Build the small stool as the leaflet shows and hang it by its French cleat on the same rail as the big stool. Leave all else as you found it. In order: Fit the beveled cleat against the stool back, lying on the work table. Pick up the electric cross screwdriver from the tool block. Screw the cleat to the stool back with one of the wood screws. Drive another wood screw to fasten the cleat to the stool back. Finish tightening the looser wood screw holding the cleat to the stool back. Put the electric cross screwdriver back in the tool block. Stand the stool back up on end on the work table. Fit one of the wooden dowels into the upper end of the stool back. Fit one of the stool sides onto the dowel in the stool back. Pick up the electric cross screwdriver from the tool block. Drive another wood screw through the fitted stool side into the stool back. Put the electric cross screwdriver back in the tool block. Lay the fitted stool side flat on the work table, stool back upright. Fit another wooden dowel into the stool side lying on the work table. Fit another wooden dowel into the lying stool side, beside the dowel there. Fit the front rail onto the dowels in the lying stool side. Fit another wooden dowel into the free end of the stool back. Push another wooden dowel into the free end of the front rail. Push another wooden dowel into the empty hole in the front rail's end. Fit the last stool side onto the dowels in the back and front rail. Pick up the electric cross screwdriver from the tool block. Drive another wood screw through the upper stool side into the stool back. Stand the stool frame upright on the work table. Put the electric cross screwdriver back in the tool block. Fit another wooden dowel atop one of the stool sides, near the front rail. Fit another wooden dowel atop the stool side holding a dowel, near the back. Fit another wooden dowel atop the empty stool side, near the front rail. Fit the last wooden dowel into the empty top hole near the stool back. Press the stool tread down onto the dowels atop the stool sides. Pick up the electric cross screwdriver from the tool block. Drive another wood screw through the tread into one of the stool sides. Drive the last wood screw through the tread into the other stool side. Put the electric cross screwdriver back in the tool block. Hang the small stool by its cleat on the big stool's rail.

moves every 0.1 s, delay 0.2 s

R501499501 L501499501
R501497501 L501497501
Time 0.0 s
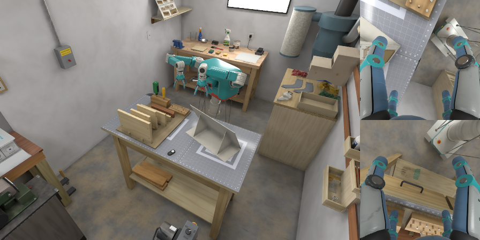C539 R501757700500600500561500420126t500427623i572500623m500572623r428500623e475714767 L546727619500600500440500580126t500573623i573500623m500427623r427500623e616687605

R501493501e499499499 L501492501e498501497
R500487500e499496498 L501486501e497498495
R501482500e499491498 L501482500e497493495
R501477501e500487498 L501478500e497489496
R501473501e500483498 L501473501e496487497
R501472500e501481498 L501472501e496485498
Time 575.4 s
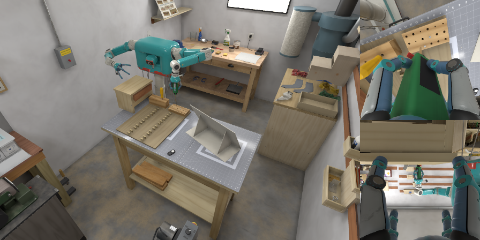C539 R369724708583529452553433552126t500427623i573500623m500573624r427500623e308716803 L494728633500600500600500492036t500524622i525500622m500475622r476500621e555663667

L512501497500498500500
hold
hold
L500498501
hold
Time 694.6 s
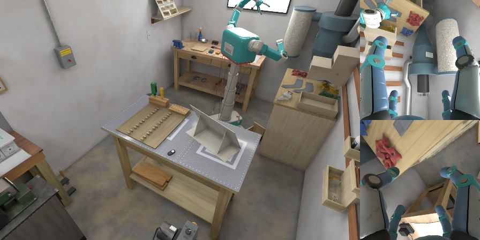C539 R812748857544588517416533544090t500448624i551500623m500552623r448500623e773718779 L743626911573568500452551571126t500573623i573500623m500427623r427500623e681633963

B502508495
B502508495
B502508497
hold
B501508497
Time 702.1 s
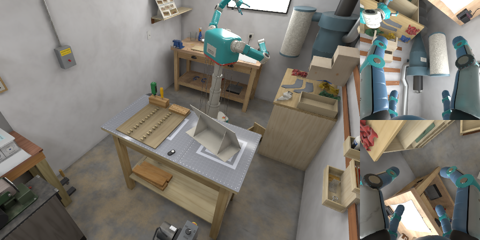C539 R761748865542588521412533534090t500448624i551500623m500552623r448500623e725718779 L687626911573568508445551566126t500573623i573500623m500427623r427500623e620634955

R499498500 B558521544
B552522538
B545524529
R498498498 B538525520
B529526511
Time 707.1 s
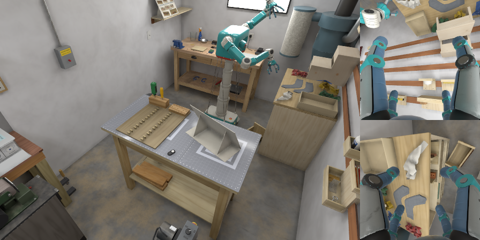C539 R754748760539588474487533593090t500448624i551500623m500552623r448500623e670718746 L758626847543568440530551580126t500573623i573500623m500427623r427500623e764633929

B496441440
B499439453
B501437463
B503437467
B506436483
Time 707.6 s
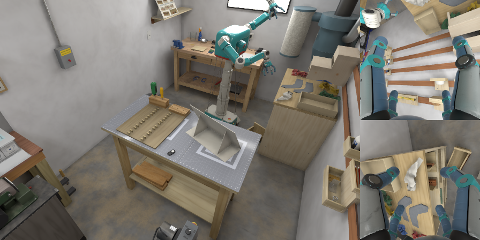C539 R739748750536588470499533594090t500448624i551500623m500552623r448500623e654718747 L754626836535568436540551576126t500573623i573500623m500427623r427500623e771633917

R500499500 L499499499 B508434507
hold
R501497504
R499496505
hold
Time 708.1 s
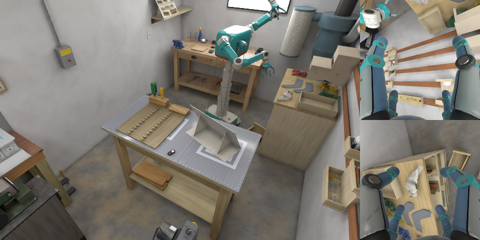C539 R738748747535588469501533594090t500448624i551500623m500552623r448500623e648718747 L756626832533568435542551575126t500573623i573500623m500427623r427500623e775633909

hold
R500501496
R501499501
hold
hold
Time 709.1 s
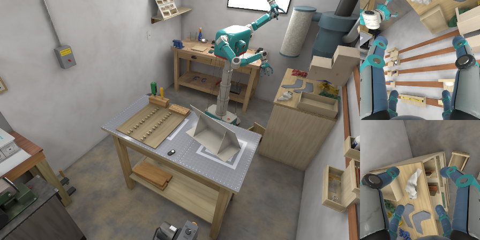C539 R731748744533588467505533594090t500448624i551500623m500552623r448500623e644718747 L752627828530569434546551573126t500573623i573500623m500427623r427500623e774634907

L518524488507503497500e510516487
L517532479510506496500e512521481
R497499499 L520541473512508495500e512524479
R498499499 L524550472513509495500e513529478
L525558474513510496500e513535477
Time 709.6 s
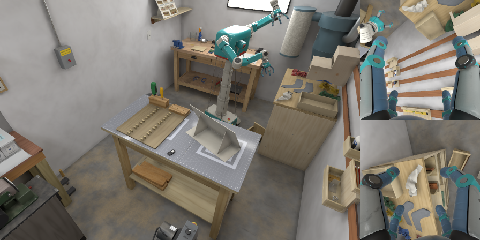C539 R735748746534588468503533594090t500448624i551500623m500552623r448500623e648718747 L762640821531575442552537577126t500573623i573500623m500427623r427500623e778640902

R499498500 L523565475514512496500e513541478
R498498500 L521573477515513496500e511544479
R498498500500501500500 L518579480516515496500e510550482
L515584484516516496500e507555483
L511588489515517497500e504560486
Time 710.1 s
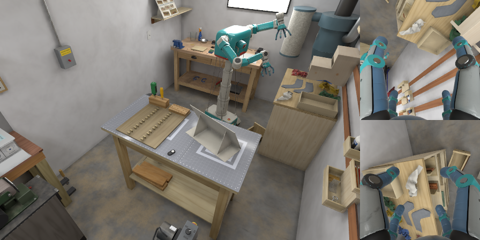C539 R734748745534588468503533594090t500448624i551500623m500552623r448500623e647718747 L775677807526587458571512570126t500573623i573500623m500427623r427500623e785660890

L506591494514517499500e501560492
L500591500513518500500e497560496
L495590505513518500500e492563498
L489586509511518500500e488561501
L484583513511518501500e485559505
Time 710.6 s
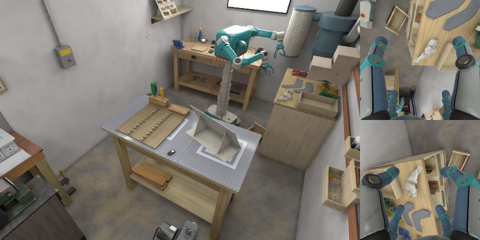C539 R735748745534588468504533594090t500448624i551500623m500552623r448500623e647718747 L779726804517596476590495543126t500573623i573500623m500427623r427500623e787691884

L480577516510517502500e481556507
L477571518508516503500e479551510
L475564519507516503500e478545512
R499499501 L475556519507514503500e478539511
L475548518506512503500e478534511
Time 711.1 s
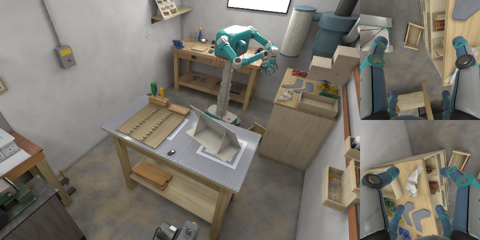C539 R735748745534588468504533594090t500448624i551500623m500552623r448500623e647718747 L769769812508599491599493511126t500573623i573500623m500427623r427500623e778722887

L476540517504511503500e480529511
L479531515503509502500e483523510
L483524513503507502500e486518508
L487516509502505502500e489512506
L492509506501503501500e493507504
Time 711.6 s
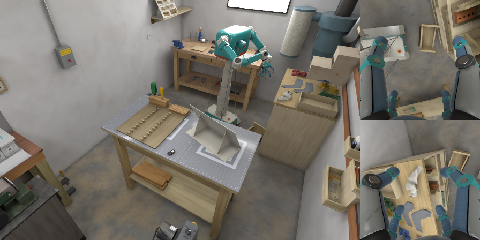C539 R734748745534588468504533594090t500448624i551500623m500552623r448500623e647718747 L757793820501600499599498490126t500573623i573500623m500427623r427500623e767740893

hold
hold
hold
hold
hold
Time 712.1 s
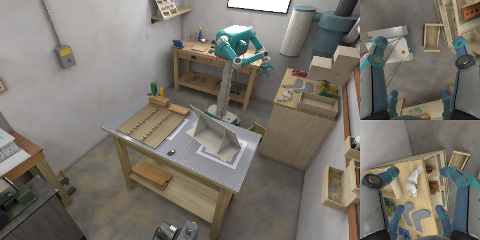C539 R734748745534588468504533594090t500448624i551500623m500552623r448500623e647718747 L754796823500600500599500486126t500573623i573500623m500427623r427500623e763743894

L501499499
hold
L500499499
hold
hold
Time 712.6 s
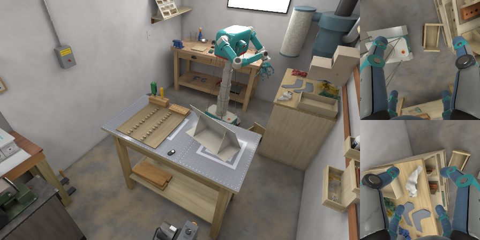C539 R734748745534588468504533594090t500448624i551500623m500552623r448500623e647718747 L754796822500600500599500486126t500573623i573500623m500427623r427500623e763743894

R497502503501500501500t500503500i499500500m500498500r501500500 Lt500498500i498500500m500502500r502500500
R493507507502501502500t500506500i493500500m500492500r507500500 Lt500495500i495500500m500505500r505500500
R487515513503501503500t500518498i475500497m500474497r525500497 Lt500495500
R482522517505502504500t500503500i495500500m500495500r505500500 Lt500492500i493500500m500508500r507500500
R476529522507503506500t500501500i501500500m500501500r501500500 Lt500496500i496500500m500504500r504500500
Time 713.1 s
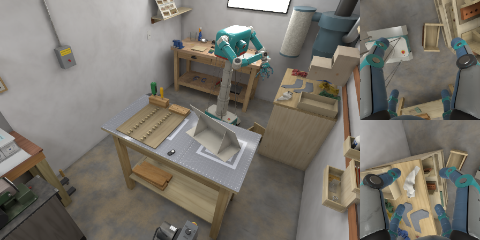C539 R733750747532590469504531595081t500453623i547500623m500547623r452500623e647719747 L754797822500600500599500486124t500569623i569500624m500431623r431500624e763743894

R473534526508504507500t500502500i499500500m500501500r501500500 Lt500494500i493500500m500507500r507500500
R471537528508504507500t500504500i497500500r503500500 Lt500493500i496500500m500504500r504500500
R471537528508504507500m500496500 Lt500495500i493500500m500507500r507500500
R471537527508503508500t500504499i495500499m500495500r505500499 Lt500494500i497500500m500504500r504500500
R471537527508503508500t500512497i483500496m500484497r517500496 Lt500493500i493500500m500504500r507500500
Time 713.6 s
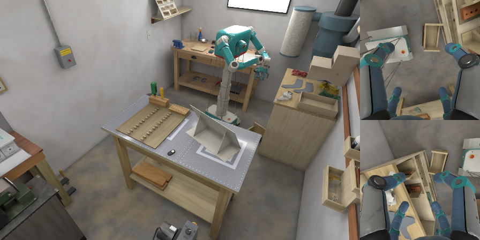C539 R719768760520596480507519598064t500461623i538500623m500538622r462500623e640729750 L754797822500600500599500486105t500559623i560500624m500440624r439500624e763743894

R472537527508504507500t500502500i497500500m500498500r503500500 Li497500500m500504500r504500500
R472536527508504507500t500513497i482500495m500482495r518500495 Lt500494500i493500500m500508500r507500500
R475532524508503506500t500497502i506500502m500506502r494500502 Lt500495500i496500500m500504500r504500500
R479526520506503505500 Lt500497500i493500500m500504500r507500500
R486517513504502504500 Lt500495500i496500500m500504500r504500500
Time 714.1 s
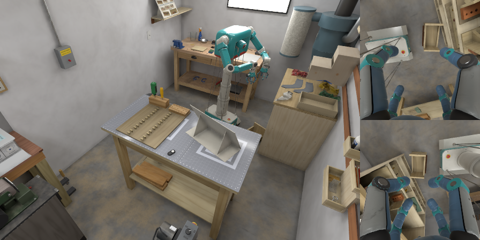C539 R703789775505600494512505599039t500472621i524500620m500524620r476500620e631740756 L754796822500600500599500486088t500550623i553500624m500448623r448500624e763743894

R491510508503501503500 Lt500501500i496500500m500504500r504500500
R496504504 Lt500501500i496500500m500504500r504500500
Lt500499500m500504500
Ri501500500r499500500 Lt500497500
Lt500496500i495500500m500505500r504500500
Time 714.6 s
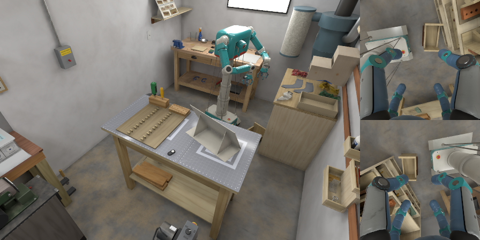C539 R698796780500600500514500599056t500465624i534500623m500534623r466500623e628745760 L754796822500600500599500486081t500548623i546500624m500453623r454500624e763743894

Lt500495500
Lt500495499i493500499m500507499r507500499
Lt500483496i477500494m500524494r524500494
Lt500498500i497500500m500503500r503500500
Lt500489498i486500497m500514497r514500497
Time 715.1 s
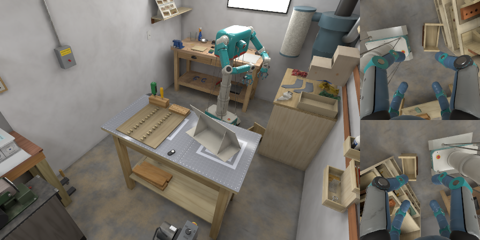C539 R698796780500600500514500599056t500465624i535500623m500534623r465500623e628745760 L754796822500600500599500486066t500540623i539500623m500461623r461500623e763743894

Lt500502502i505500502m500495502r494500502
R499499501 Lt500501501
Lr493500502
hold
hold
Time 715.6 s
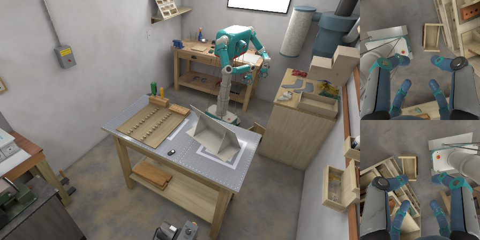C539 R698796780500600500514500599056t500465624i535500623m500534623r465500623e628745760 L754796822500600500599500486053t500534623i532500623m500468623r467500623e763743894

Li501500500
hold
hold
R499500500 L500499501
R500502500e499505501 L500501501e502502500
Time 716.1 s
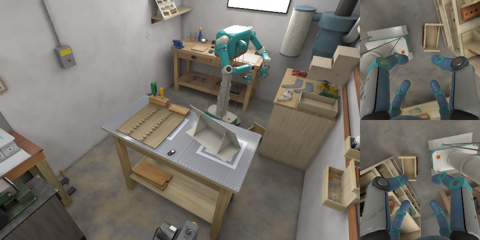C539 R698796780500600500514500599056t500465624i535500623m500534623r465500623e628745760 L754796822500600500599500486055t500534623i534500623m500466623r465500623e763743894

R500505500e500507500 L500505501e503504500
R500508501e500509498 L500508500e503507500
R499511500e500510497 L500511500e503510500
R499514501e500514497 L499515501e502514500
R500517501e501517498 L499518501e502517500
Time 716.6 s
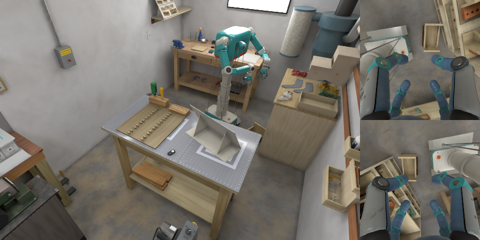C539 R698800780500600500514500599056t500465624i535500623m500534623r465500623e628747760 L754800822500600500599500486055t500534623i535500623m500466623r465500623e764745893

R500520501e501519498 L500520500e502519500
R500523500e500520498 L500523500e502520500
R500526500e500521499 L500525500e501520500
R499523500e500520499 L500522500e501520500
R500520501e500519499 L499520501e501520500
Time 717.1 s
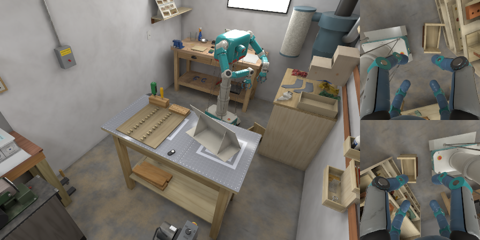C539 R698811780500600500514500599056t500465624i535500623m500534623r465500623e628756759 L754812822500600500599500486055t500534623i535500623m500466623r465500623e766754893

R500519501e500519499 L499519501e501519500
R499518501e500519498 L499518500e502519500
R499519500e500520498 L500519500e502520500
R500520500e500521499 L499521501e501521500
R500519500e500520499 L499519501e501520500
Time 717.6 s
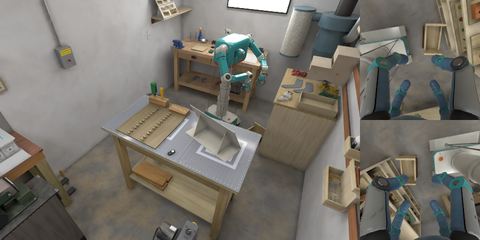C539 R697823780500600500514500599056t500465624i535500623m500534623r465500623e628767758 L754823822500600500599500486055t500534623i535500623m500466623r465500623e766765893

R499518501e500519498 L500517500e502519500
R499519501e500520498 L500519500e502520500
R500521500e500521499 L499522501e501521500
R500520500e500520499 L499520501e501520500
R499519500e500519499 L500518501e501519500
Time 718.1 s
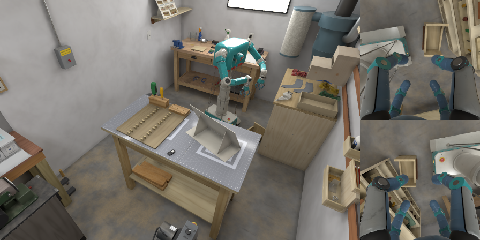C539 R697835780500600500514500599056t500465624i535500623m500534623r465500623e628778757 L754835822500600500599500486055t500534623i535500623m500466623r465500623e767776893

R499518501e500519498 L500518500e501519500
R499519501e500520498 L500519500e502520499
R500519501e500521498 L500519500e502520500
R500520500e500521499 L499520501e501521500
R500520500e500520499 L499520501e501520500
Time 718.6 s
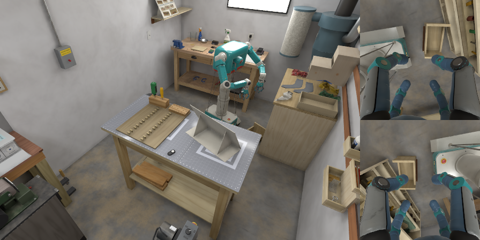C539 R697846780500600500514500599056t500465624i535500623m500534623r465500623e629789756 L754846822500600500599500486055t500534623i535500623m500466623r465500623e768786893

R499519501e500520498 L499519501e502520500
R499518501e501520498 L500518500e502520499
R500518501e501520498 L500518500e502520499
R500520500e501521499 L499520500e501521499
R500519500e501521498 L499520501e502521500
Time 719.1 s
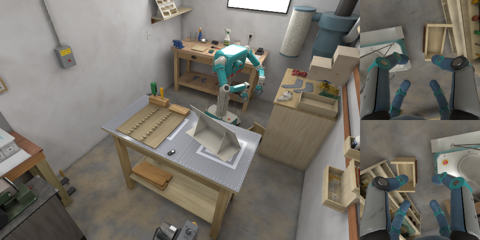C539 R697857780500600500514500599056t500465624i535500623m500534623r465500623e629800755 L754857822500600500599500486055t500534623i535500623m500466623r465500623e769797893

R499520500e501521498 L499520500e502521499
R499520501e501521498 L500520500e502521499
R499520501e501521498 L500520500e502521499
R500520500e501521498 L500519501e502521500
R500519500e501521498 L500519501e502521500
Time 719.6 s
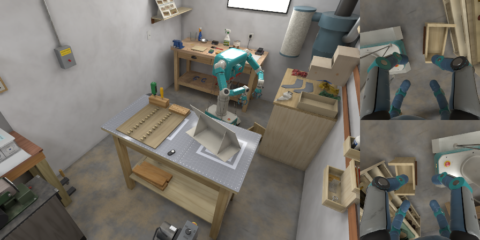C539 R697869780500600500514500599056t500465624i535500623m500534623r465500623e629811754 L754869822500600500599500486055t500534623i535500623m500466623r465500623e770809892

R500518500e501521498 L500519501e503520499
R500519500e501521498 L499519500e503520499
R500520500e501521497 L499519500e502521499
R499519501e501521497 L500519500e503521499
R499519501e501521497 L500520500e503521499
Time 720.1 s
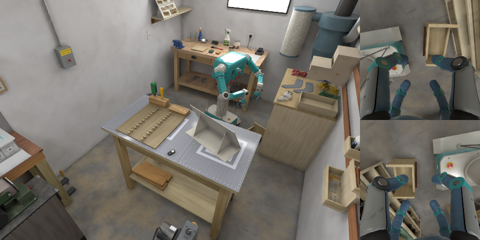C539 R697880780500600500514500599056t500465624i535500623m500534623r465500623e630822753 L754880822500600500599500486055t500534623i535500623m500466623r465500623e771820892

R500519500e501521497 L499519501e503521499
R500518500e502521497 L500518501e504520499
R500517500e502520496 L500517500e504520499
R500515500e502519495 L500515500e505519498
R500512500e502517496 L500511500e505516499
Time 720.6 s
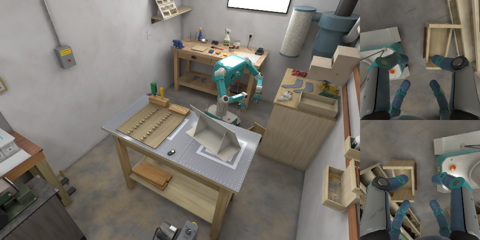C539 R697891780500600500514500599056t500465624i535500623m500534623r465500623e630834752 L754891822500600500599500486055t500534623i535500623m500466623r465500623e773831892

R500508500e501512497 L500508500e504511499
R500504500e501506497 L500505500e502506499
Re501501498 Le501502499
hold
hold
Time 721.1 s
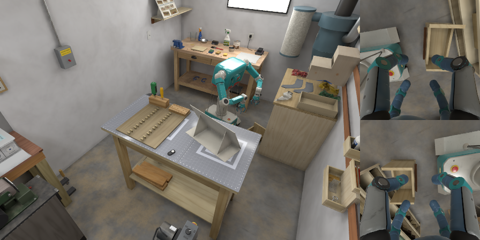C539 R698896780500600500514500599056t500465624i535500623m500534623r465500623e631841749 L754896822500600500599500486055t500534623i535500623m500466623r465500623e775838891

hold
R499501501
R499504501e500503499 L499503501e501503500
R499508501e501507498 L499508501e503507499
R499512500e502512497 L500512501e504512499
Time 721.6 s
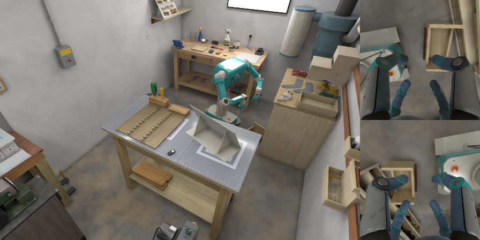C539 R697897780500600500514500599056t500465624i535500623m500534623r465500623e631841749 L754897822500600500599500486055t500534623i535500623m500466623r465500623e776838891

R499516501e502517496 L499516500e504517498
R500521501e502521496 L499521501e504521498
R500525500e502523497 L499525501e504523498
R500526500500500500500e501524498 L500527500500500500500e503523498
R499523501e501523498 L500523500e503522498
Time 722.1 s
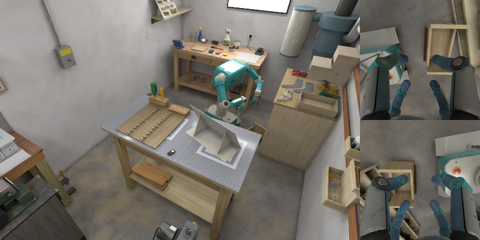C539 R697906780500600500514500599056t500465624i535500623m500534623r465500623e632848748 L754906822500600500599500486055t500534623i535500623m500466623r465500623e777846890

R499520501e502522497 L500520501e503522499
R499519500500500500500e502522496 L499519501e504522499
R500520500e502523497 L499520501500500501500e504523498
R500519500e502523497 L499519500e504522498
R500520501e502522497 L500520500e504522498
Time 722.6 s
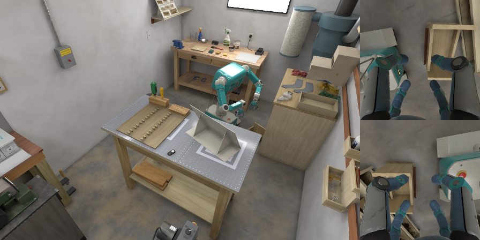C539 R697919780499600500514500599056t500465624i535500623m500534623r465500623e633861746 L754919822500600500599500486055t500534623i535500623m500466623r465500623e779858890

R499519501e502522497 L500519501e504522498
R499520500e502523497 L499520501e503523498
R500519500e502523496 L499519500e504523497
R500519500e503523496 L500519500e504523497
R500520500e502523497 L500520501e504523498
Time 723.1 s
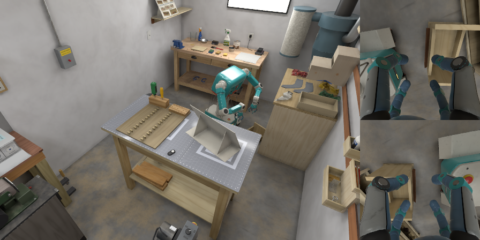C539 R697931780500600501514500599056t500465624i535500623m500534623r465500623e634873744 L754931822499600501599501486055t500534623i535500623m500466623r465500623e782870889

R500520500e502523497 L500520501e504523498
R500519501e503523497 L500519500e504523497
R499518501e503523497 L500518500e504523497
R499519500e502523497 L500519500e504523497
R500519500e502523496 L500519500e504523497
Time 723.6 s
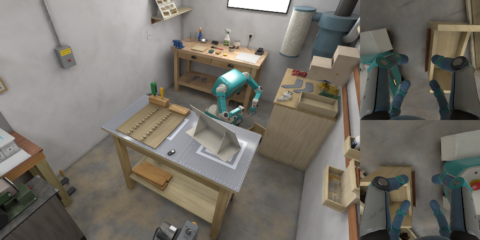C539 R697942781500600501514499599056t500465624i535500623m500534623r465500623e635886742 L754942822499600501599501486055t500534623i535500623m500466623r465500623e784882888

R500519500e503523496 L500518500e505523497
R500518500e503524496 L500518500e505523496
R501517499e504524496 L500517500500500499500e505522496
R501514499e504522495 L501514500e506521496
R500510500e504518495 L500509499e506517497
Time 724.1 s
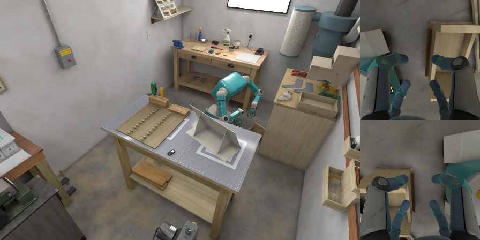C539 R697953780500600501514499599056t500465624i535500623m500534623r465500623e636898740 L754953822499600500599501486055t500534623i535500623m500466623r465500623e787895887

R500505500499500500500e503510497 L500504499e504509497
R500500499 Le502501499
R500499500 L500499500
hold
hold
